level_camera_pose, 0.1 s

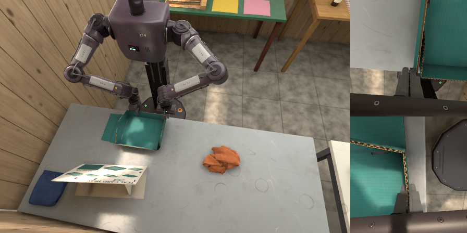R -309 1193 671, -3 98 -20, 16 20 97, 2. L -81 1108 598, 0 100 0, -99 0 17, 1. Base. Camera 1231, -2 88 47, 100 3 0
R423798418497598480516520597002 L480777400500600500401500517001 B500500500

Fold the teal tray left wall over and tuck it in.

R423798418497598480516520597000 L481777399500600500401500517005
